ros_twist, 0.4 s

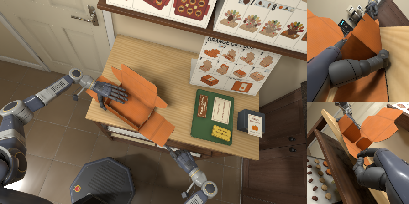R 432 -297 899, 31 46 -83, 30 78 55, 0, tips 33 78 94, 29 110 122, 5 40 64, -10 38 58, -22 37 54. L 539 146 906, 18 -49 -85, -2 86 -50, 87, tips 90 -46 90, 26 -144 96, 4 -153 102, -17 -144 98, -41 -125 82. Base. Camera 269 -149 1876, 35 9 -93, 47 -88 9

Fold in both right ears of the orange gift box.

right_twist: {linear: {x: 0.000, y: -0.002, z: -0.007}, angular: {x: 0.01, y: -0.01, z: 0.00}}
right_gripper: {position: 0.000}
right_thumb: {thumb_x: 0.000, thumb_y: 0.000, thumb_z: 0.000}
right_index: {index_x: 0.000, index_y: 0.000, index_z: 0.000}
right_middle: {middle_x: 0.000, middle_y: 0.000, middle_z: 0.000}
right_ring: {ring_x: 0.000, ring_y: 0.000, ring_z: 0.000}
right_little: {little_x: 0.000, little_y: 0.000, little_z: 0.000}
left_twist: {linear: {x: 0.000, y: 0.000, z: 0.000}, angular: {x: 0.00, y: 0.00, z: 0.00}}
left_gripper: {position: 0.090}
left_thumb: {thumb_x: 0.013, thumb_y: -0.008, thumb_z: -0.017}
left_index: {index_x: 0.000, index_y: 0.000, index_z: 0.000}
left_middle: {middle_x: 0.000, middle_y: 0.000, middle_z: 0.000}
left_ring: {ring_x: 0.000, ring_y: 0.000, ring_z: 0.000}
left_little: {little_x: -0.002, little_y: -0.005, little_z: -0.010}
cmd_vel: {linear: {x: 0.000, y: 0.000}, angular: {z: 0.000}}
